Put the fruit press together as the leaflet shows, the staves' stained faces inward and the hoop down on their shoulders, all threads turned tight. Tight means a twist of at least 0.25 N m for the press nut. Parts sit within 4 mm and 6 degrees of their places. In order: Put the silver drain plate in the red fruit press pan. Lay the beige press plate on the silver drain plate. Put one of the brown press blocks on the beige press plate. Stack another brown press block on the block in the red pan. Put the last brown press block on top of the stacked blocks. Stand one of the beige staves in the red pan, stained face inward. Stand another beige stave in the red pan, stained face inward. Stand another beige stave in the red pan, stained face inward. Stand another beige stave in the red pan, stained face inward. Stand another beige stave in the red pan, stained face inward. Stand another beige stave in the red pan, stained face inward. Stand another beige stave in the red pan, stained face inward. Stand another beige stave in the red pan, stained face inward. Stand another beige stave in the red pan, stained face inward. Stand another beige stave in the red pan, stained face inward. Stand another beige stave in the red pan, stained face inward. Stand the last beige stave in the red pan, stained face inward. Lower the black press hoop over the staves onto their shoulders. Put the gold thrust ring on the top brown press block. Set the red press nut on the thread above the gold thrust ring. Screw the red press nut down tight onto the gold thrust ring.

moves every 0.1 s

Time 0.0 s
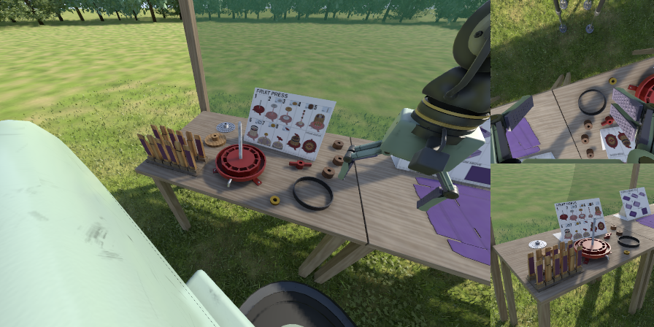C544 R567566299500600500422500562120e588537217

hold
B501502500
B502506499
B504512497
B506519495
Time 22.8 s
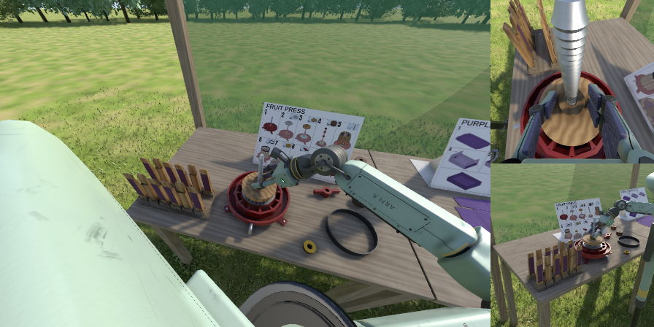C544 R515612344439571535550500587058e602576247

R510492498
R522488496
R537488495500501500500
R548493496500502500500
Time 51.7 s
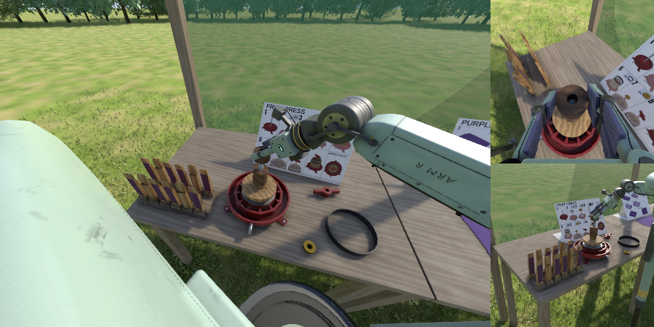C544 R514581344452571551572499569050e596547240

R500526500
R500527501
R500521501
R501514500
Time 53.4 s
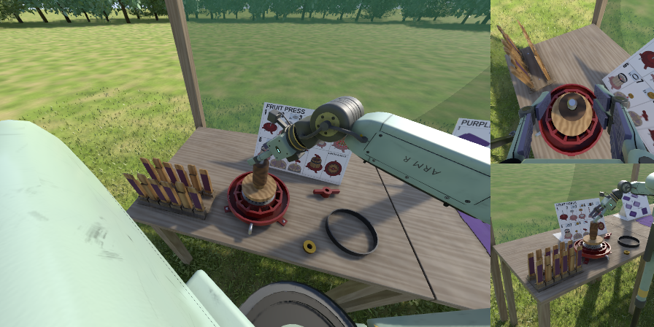C544 R512582345454576545569499573073e596546244

R470479513491490490500e489493567
R464486513491490489500e483496573
R460493511491490488500e476496573
R457498508491489488500e470499571
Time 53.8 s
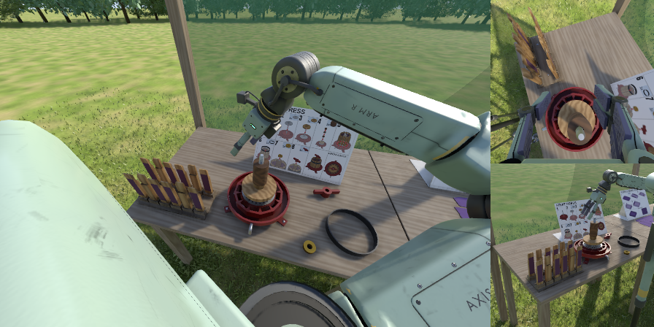C544 R498577350461588527557500582073e589543272

R457505506492489488500e466502567
R459510504493490487500e463507563
R460514502494490487500e459506557
R460518501494489487500e456507552
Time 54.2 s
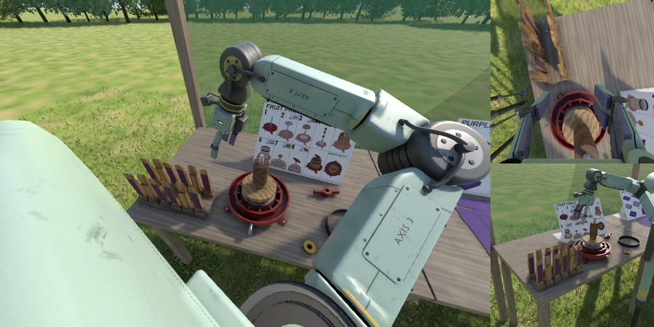C544 R481581351475596513544500590073e574545298

R463523501494489486500e454508546
R466526501495490486500e454504538
R470530500495490487500
R474531500496491488500
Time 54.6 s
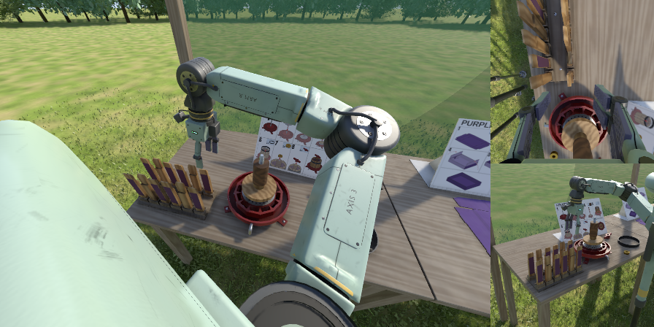C544 R467593352493600502530500595073e556547314

R482530500497493491500
R489524501499496495500
R496514500500498498500
hold
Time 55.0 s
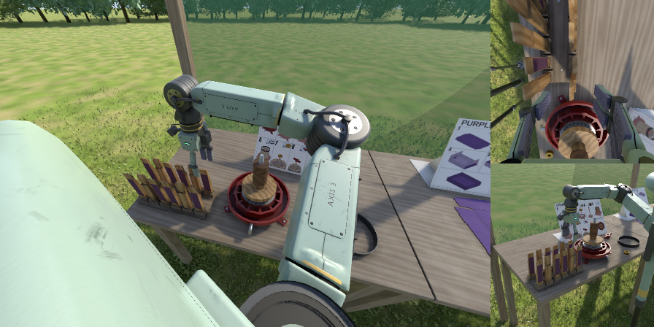C544 R463601352500600500525500597073e547549320

hold
hold
R500508500500500500460
R500516500500500500460
R500520500500501500460
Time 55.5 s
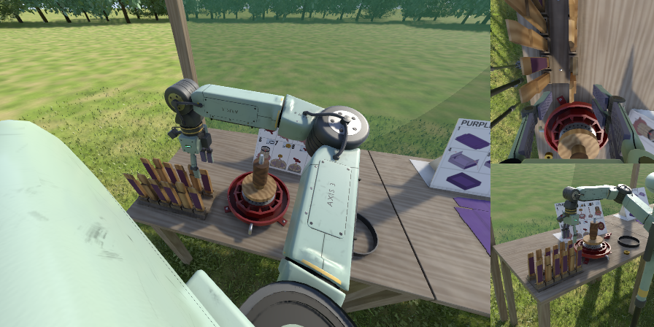C544 R463604352500600500524500597065e547550320

R500519500500501500462
R500517500
R500514500
R500508500
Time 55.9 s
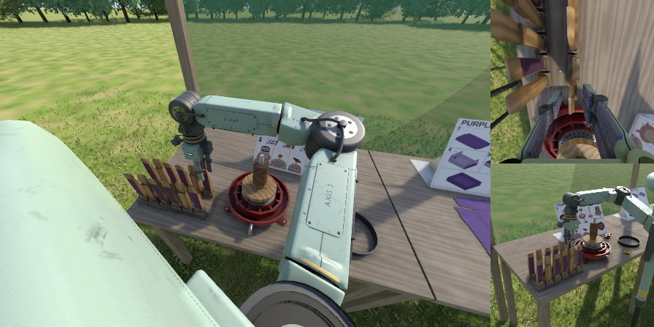C544 R463610352500600500525500597035e548553321

hold
hold
hold
R500500500500500501472
hold
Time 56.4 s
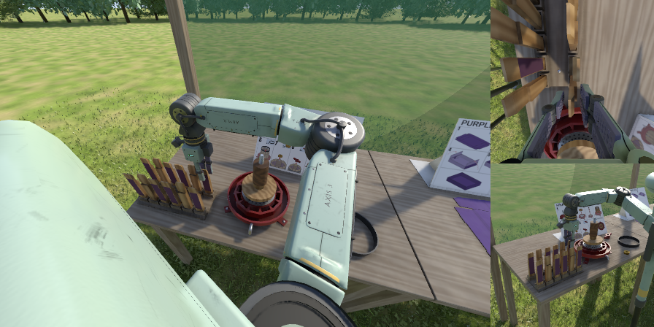C544 R463612352500600500525500597028e548554321

hold
hold
hold
hold
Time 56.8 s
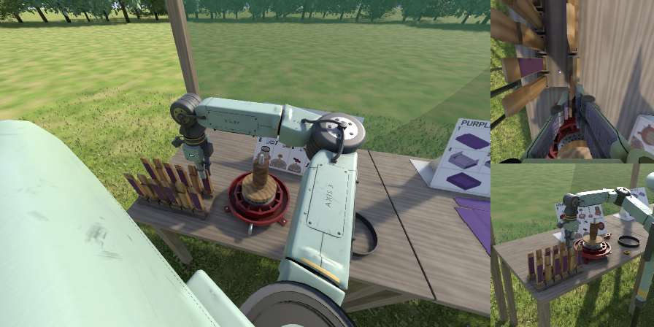C544 R463612352499600500525500597008e548554321

hold
hold
R500493500
R500483500
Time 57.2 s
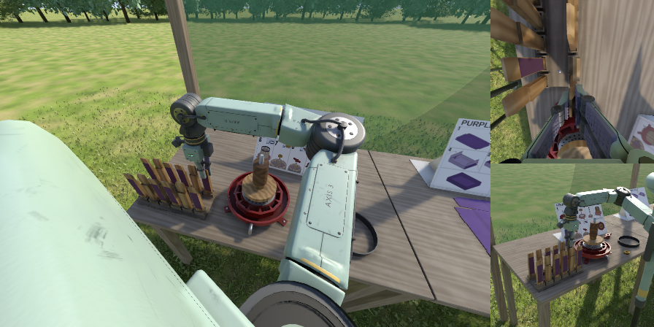C544 R463611352499600500525500597007e548553321

R503473500500501500500
R509466500500503499500
R519463502500508499500
R529461503500513500500
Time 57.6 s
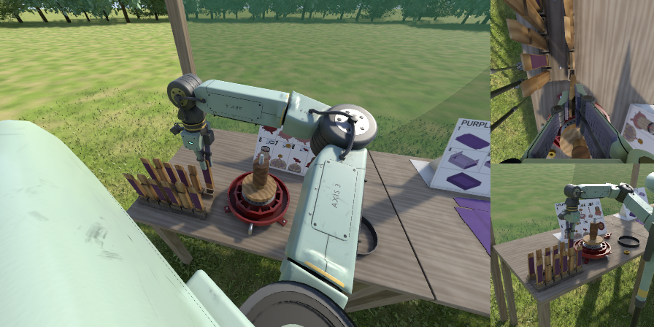C544 R467598352500600500530500595007e550547318

R537463505500517500500
R542467507500518500500
R546471508499519500500
R547475508499518500500
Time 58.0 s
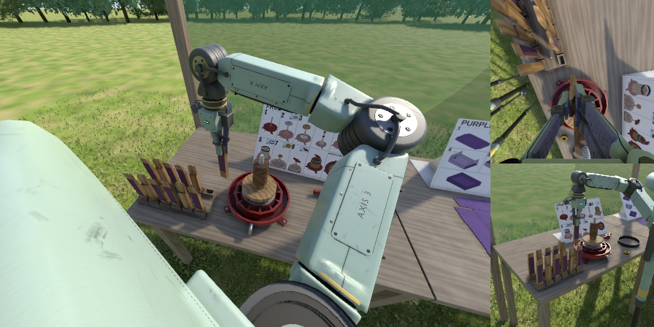C544 R481585354499600500550500587007e560541308

R548480509500518499500
R551483509500518499500
R553487508500519499500
R553490507500518500500
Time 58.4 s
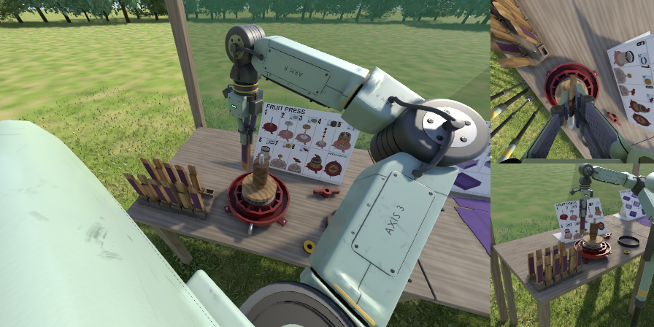C544 R504577358500600500573500568007e569538299

R553495504500518500500
R555500500500519499500
R549509493500518499500
R542517487500517499500
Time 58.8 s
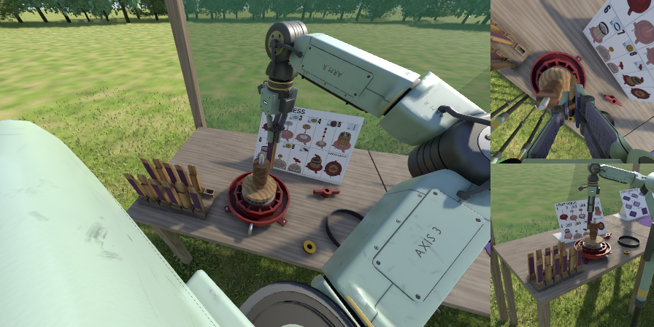C544 R526577358500600500588500547007e578538288

R528526483500515500500
R514533481500514500500
R502534483499510500500e513512487
R497529489499506500500e508512495
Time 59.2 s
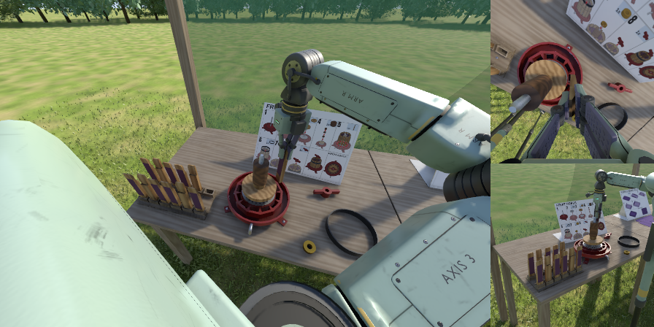C544 R533589351500600500596500529007e586542279

R496519495500503500500
R497509498
hold
hold
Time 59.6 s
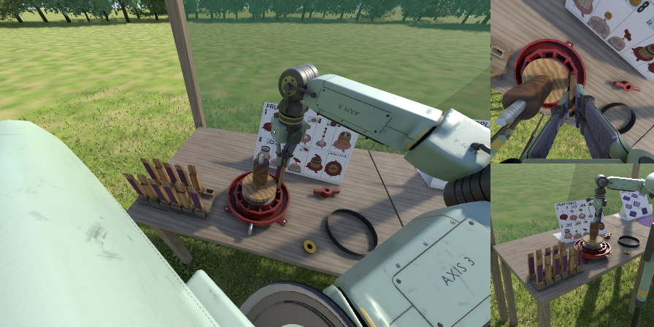C544 R532594349500600500596500527007e587544278

hold
R500504501
R499510500500499500500
R499516500
R499518500
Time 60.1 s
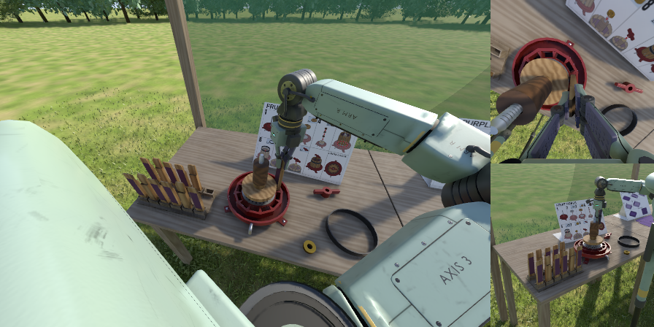C544 R532597349500600500596500527007e587546279

R500518500
R500515500
R500508500
R500503500
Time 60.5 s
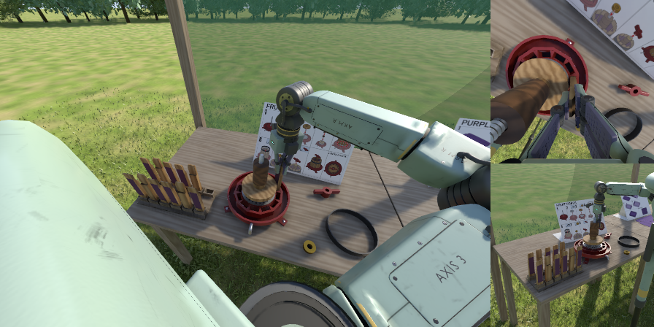C544 R532603349500600500596500527007e588548279

hold
hold
R500500500500500500521
hold
hold
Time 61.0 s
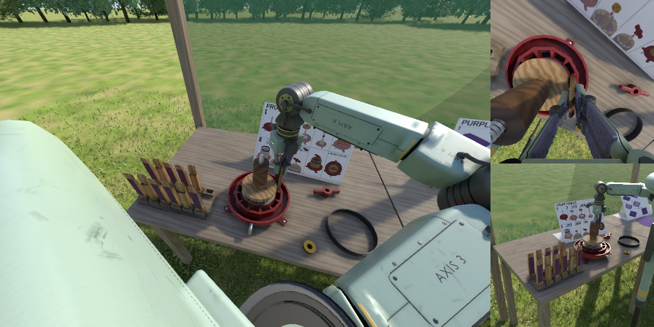C544 R532603349500600500596500527013e588548279

hold
hold
hold
R499498506500499500500
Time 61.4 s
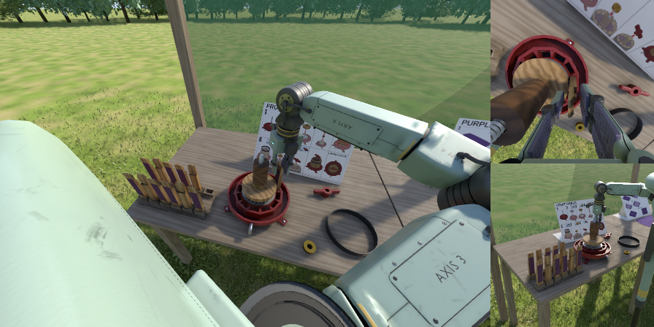C544 R532603349500600500596500527028e588548279

R496494517500497500500
R491490529500494500500
R485487538500489500500
R478486534500485500500
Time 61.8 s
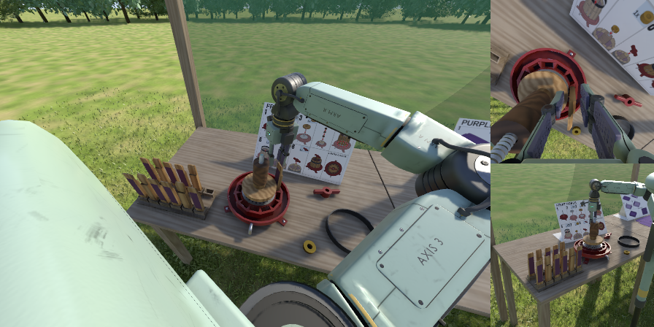C544 R528600360500600500593500536028e583548288

R471486520500485500500
R463486502501485500500
R457486486501483500500
R453488476501481500500
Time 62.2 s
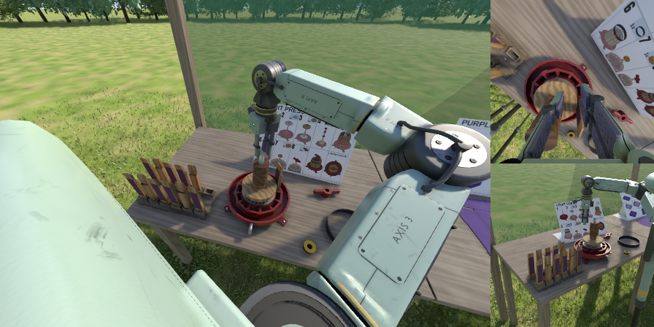C544 R517595363500600500585500553028e575546297

R453491471500481500500
R453494470500482500500
R454497470500482500500
R454498470499481501500
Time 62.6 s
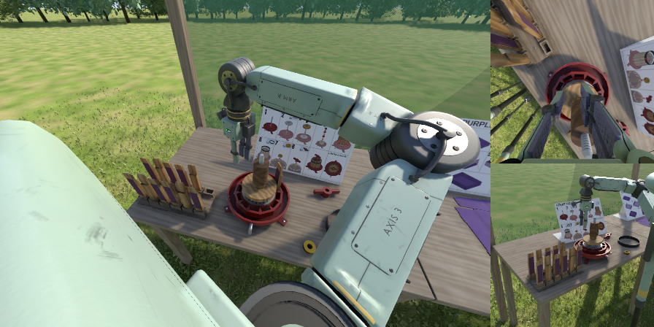C544 R495591350500600501565499576028e570543301

R453500471499481501500
R452502473500481501500
R451505473500481500500
R452509475499482500500
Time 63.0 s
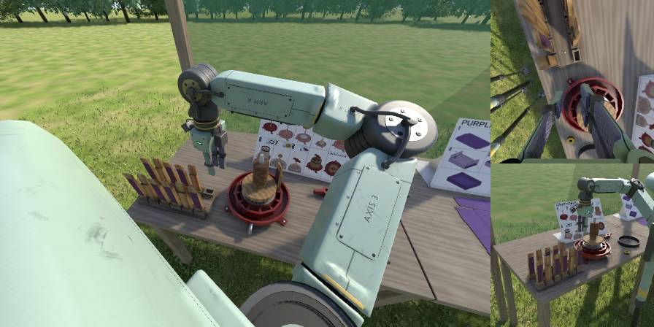C544 R475592339500600501542499591028e560542309

R454513479499484500500
R462518483500487501500e472510521
R474522489500492501500e482512516
R487526495
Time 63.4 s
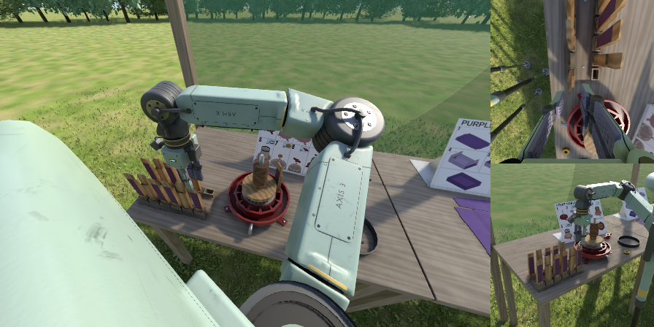C544 R459599331500600500525500597028e548545317

R496527499
R500526500
R500522500
R500515500
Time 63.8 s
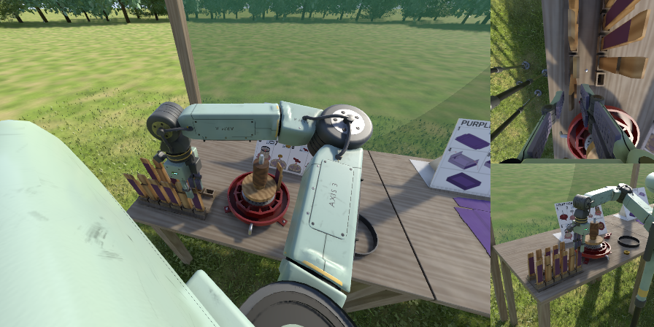C544 R458610331500600500525500597028e548549319

hold
hold
hold
hold
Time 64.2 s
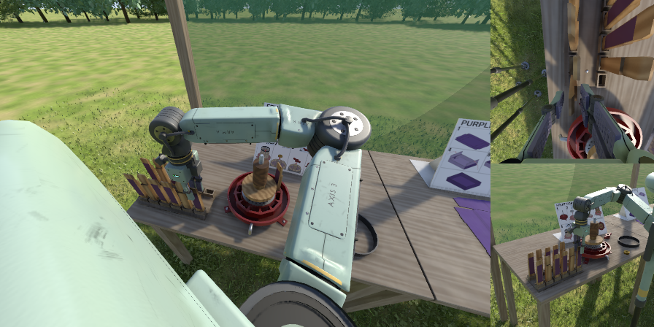C544 R458611331500600500525500597028e548550320

R500500500500500500472
hold
hold
hold
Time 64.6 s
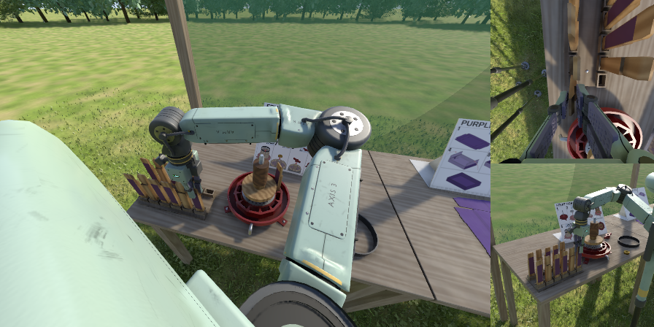C544 R458611331500600500525500597014e548550320

hold
hold
hold
hold
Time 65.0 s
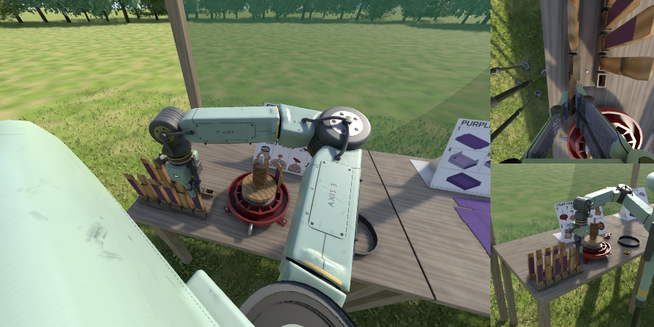C544 R458612331500600500525500597007e548550320

R500498500
R500488500
R501475500
R507466496500504500500e505490493
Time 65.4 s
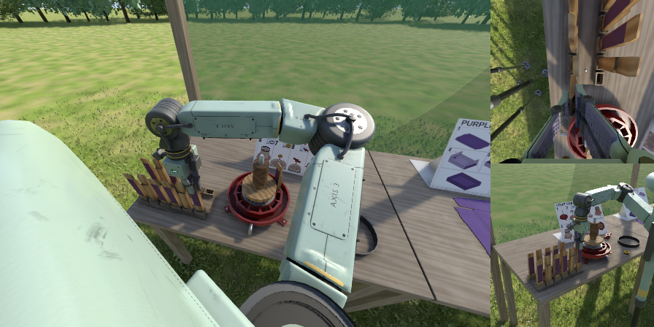C544 R458605331499600500525500597007e548548319

R514462491500509500500e512498493
R525462488500516500500e521496487
R533466487500520500500
R540470487499523499500
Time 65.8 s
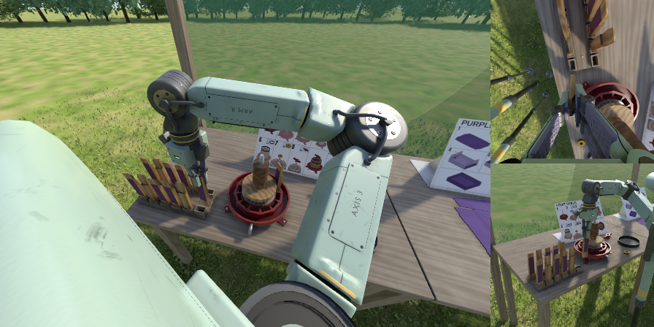C544 R467592327499600501543500590007e556545313

R543473489499524499500
R545477491499523499500
R547479493500523500500
R549481495500524500500
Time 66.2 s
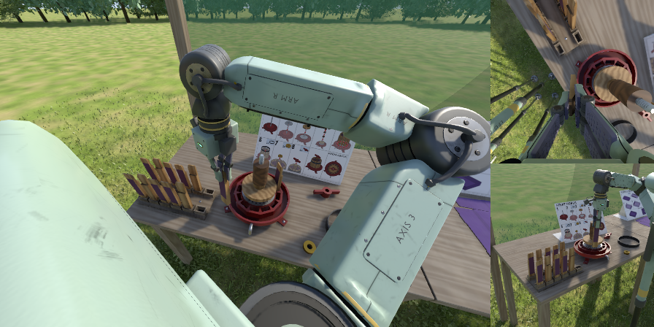C544 R488580323499600501573500568007e571540298

R549483497499524499500
R549486500499524499500
R550487503499524499500
R551490506500523500500
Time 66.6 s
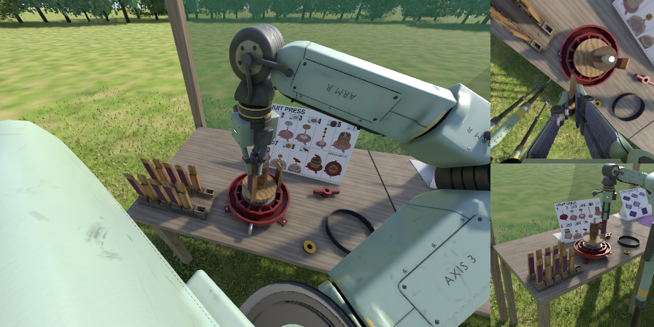C544 R508575323499600500592501540007e582539281

R550493509500523500500e519506468
R550498514500524500500
R547503519500524499500
R539512524500523499500
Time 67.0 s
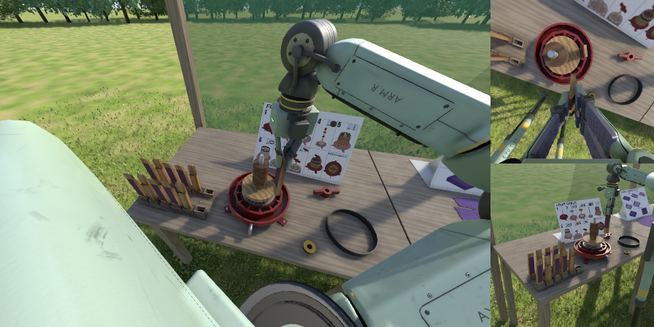C544 R528574329499600500600501508007e589541269

R530522527500522499500
R517534527500522499500
R504540523501519499500
R495537514501513499500
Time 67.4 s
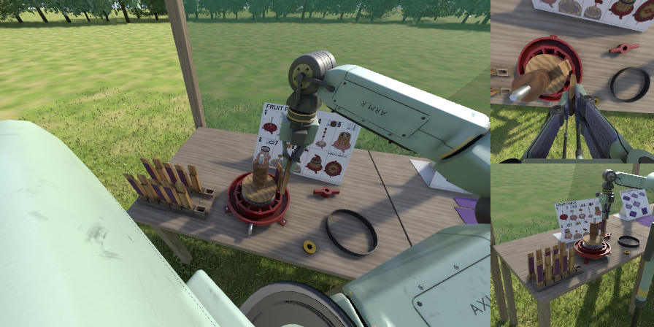C544 R534586338500600500598500482007e590543270

R493529507501507500500
R495516503
hold
R499500500500500500500
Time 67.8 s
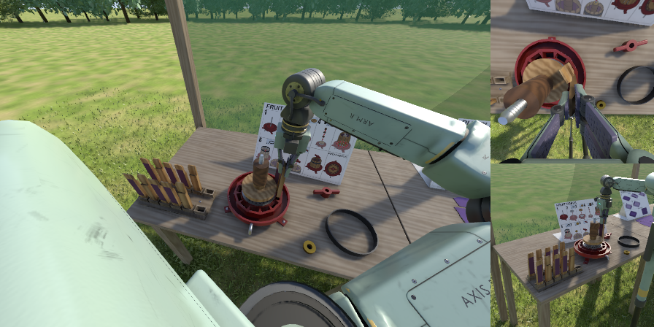C544 R532594340500600500597500475007e590545271

hold
R500501500
R500505500
R499510500
R499515500
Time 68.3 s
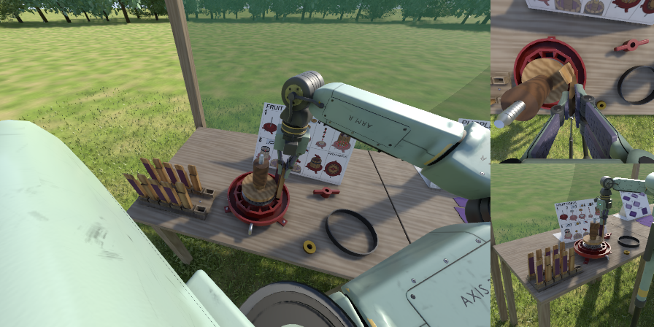C544 R532596340500600500597500475007e591546272

R499518500
R500518500e503511502
R500515500
R500508500
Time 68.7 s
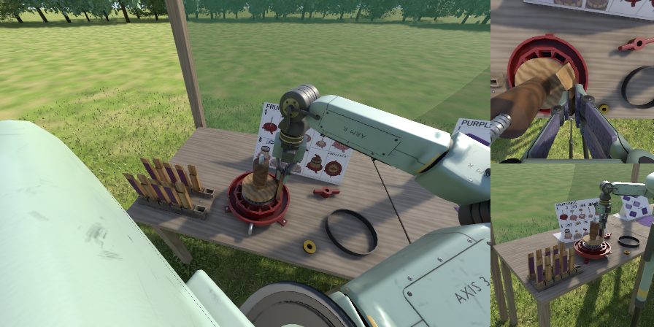C544 R532602340500600500597500475007e592549272

R500503500
hold
hold
R500500500500500500521
hold
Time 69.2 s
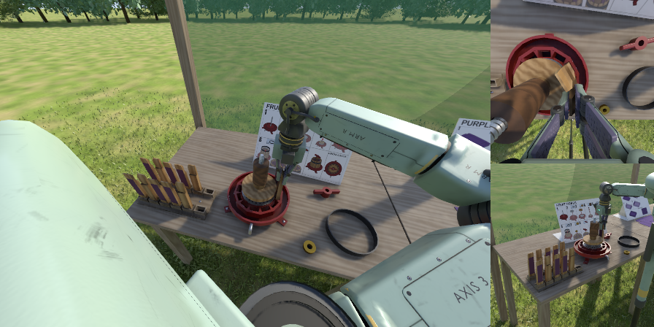C544 R532603340500600500597500475007e592550272

hold
hold
hold
hold
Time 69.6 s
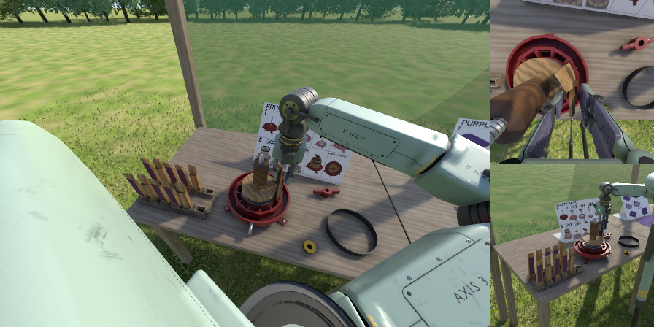C544 R532603340500600500597500475028e592550272

R500493500
R500479500500499500500
R499463499500495500500
R497451497500489500500
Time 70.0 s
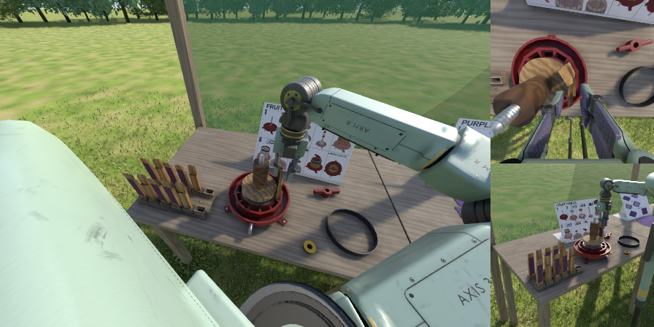C544 R532595340500600500598500478028e591546272

R493446495500484500500
R487446494500482500500
R480450493500481500500
R472454492500480500500
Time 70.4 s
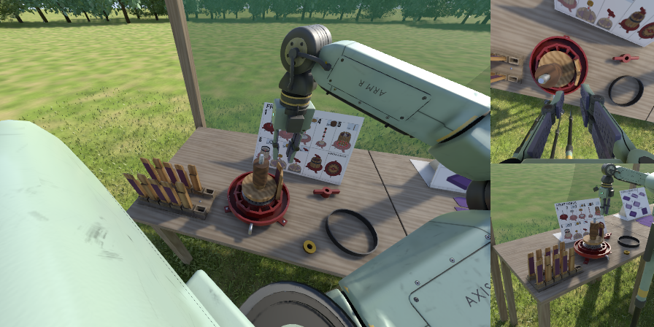C544 R527574337500600501600500502028e586539274

R464460492499480500500
R457467492499480500500
R452475494500480500500e474487529
R448482495500480500500e471489532
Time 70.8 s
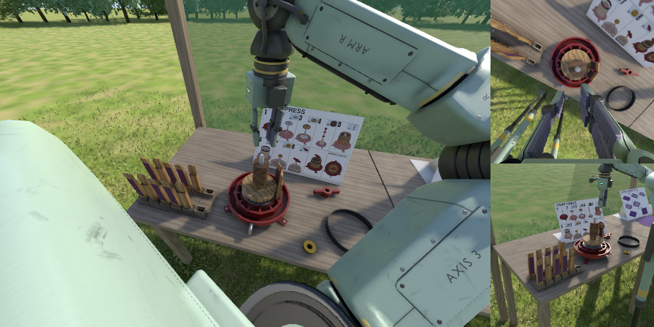C544 R513561334500600500596500526028e577532283

R446491498500480500500
R444498501500480500500
R445504504500480500500
R446510508500481500500e464503536
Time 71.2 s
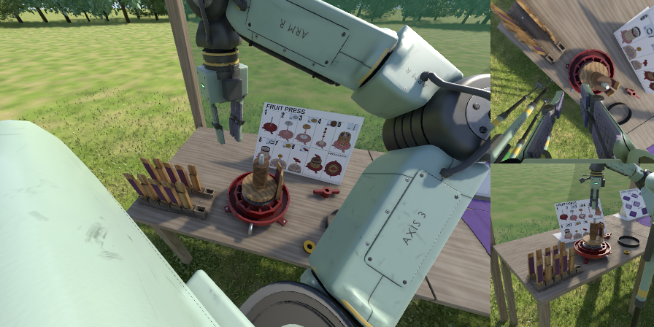C544 R488558334500600500583500556028e563529297

R449517511500481501500e464518543
R452523514500480501500e464524542
R455528517500480501500e465523535
R459532520500480500500
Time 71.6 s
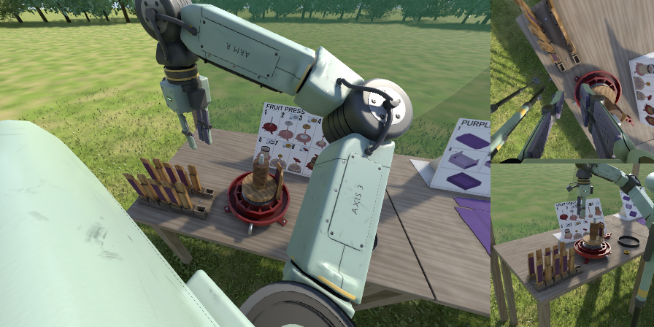C544 R468566340500600500564500576028e548536312

R464536522500480500500
R470540524501481501500
R476544525501481501500e483520516
R482547526501481501500
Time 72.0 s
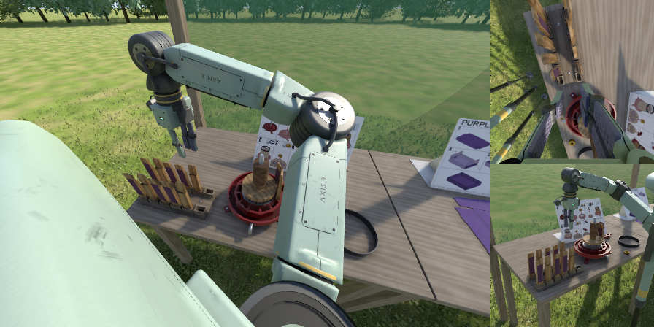C544 R454582349500600500541500591028e537544321

R488548523500484501500
R493549518500489501500
R498544511501495500500
R500537505
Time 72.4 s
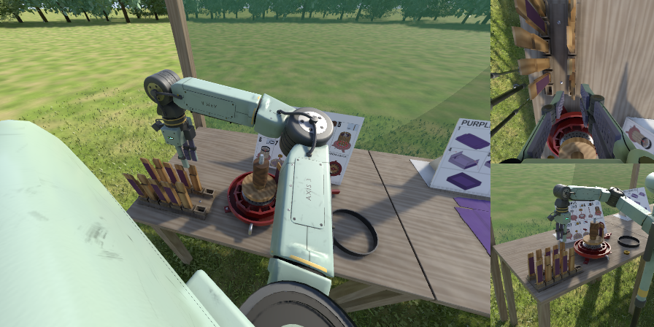C544 R451601356500600499525501597028e534554326

R500530501
R500523501
R500516500
R501507500
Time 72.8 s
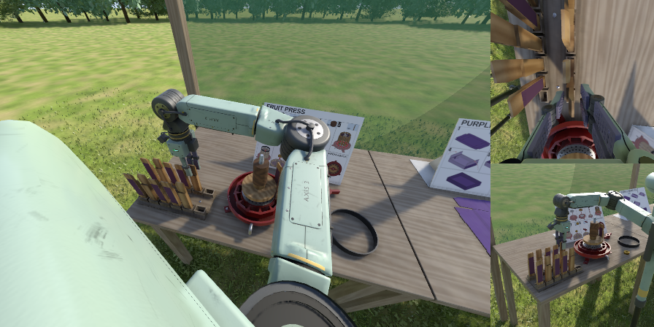C544 R451611357501600500525500597028e535559327

hold
hold
hold
R500500500500500500472
hold
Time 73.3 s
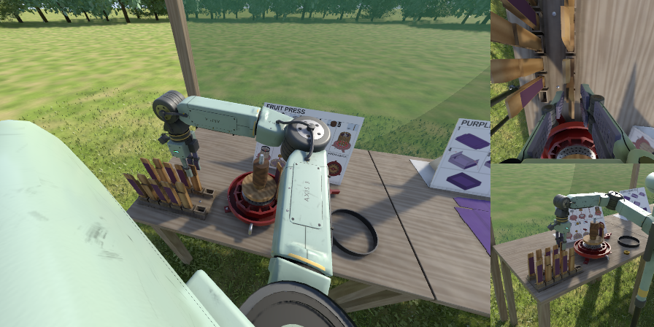C544 R451612357500600500525500597028e536559327

hold
hold
hold
hold
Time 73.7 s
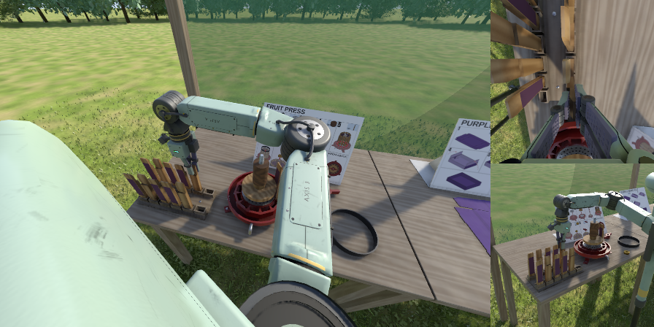C544 R451612357500600500525500597007e536559327

hold
hold
R500494500
R500483500
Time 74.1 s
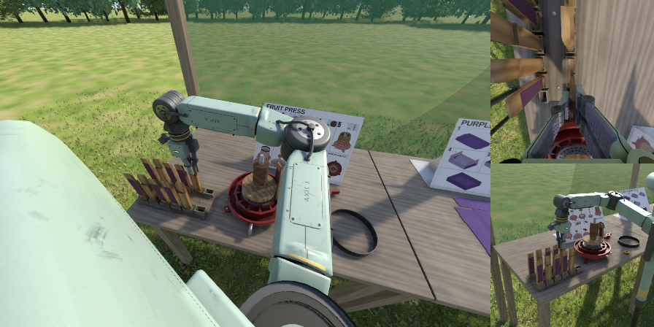C544 R451612357500600500525500597007e536559327

R504472497500499500500
R511468492500497500500
R521466485500493500500
R531466479499488500500
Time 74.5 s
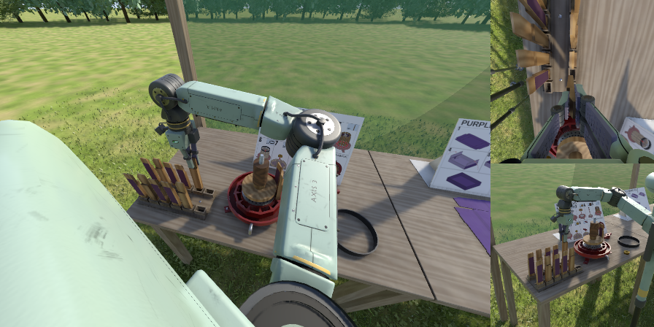C544 R455599353500600501520499598007e539553324

R537469474499483500500
R542473472499481500500
R544477472500481499500
R545481472499481499500e541491472
